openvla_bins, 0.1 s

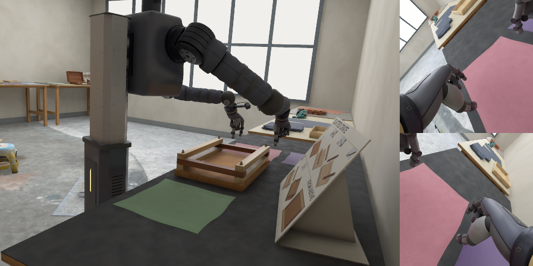R 382 43 1455, -8 98 19, 37 -14 92, 41, tips 15 8 125, 15 85 126, 6 44 74, -10 40 66, -22 39 60. L 196 10 1552, -8 98 19, -58 11 -81, 42, tips 15 -8 125, 15 -86 125, 6 -43 74, -10 -41 65, -21 -39 59. Base. Camera 1160, 8 -98 -19

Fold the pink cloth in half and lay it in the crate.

127 132 131 128 128 128 110 128 128 128 128 128 128 128 128 128 128 128 128 128 128 128 126 133 130 128 128 128 110 128 128 128 128 128 128 128 128 128 128 128 128 128 128 128 128 128 128
